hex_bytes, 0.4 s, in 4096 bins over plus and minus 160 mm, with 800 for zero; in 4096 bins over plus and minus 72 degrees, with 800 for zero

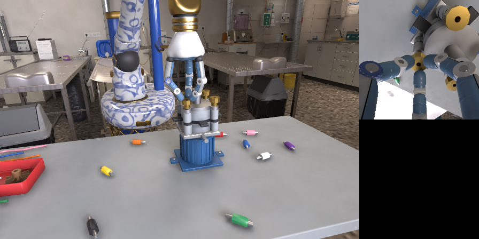R 13 149 555, 0 100 0, 95 0 32, 15, tips 0 -16 146, 14 7 147, -13 9 147. Base. Camera 1160, -1 36 93, 100 3 0

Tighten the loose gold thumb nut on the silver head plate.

7FD8068047FA801DBCE52800800800800800800800800800800800800
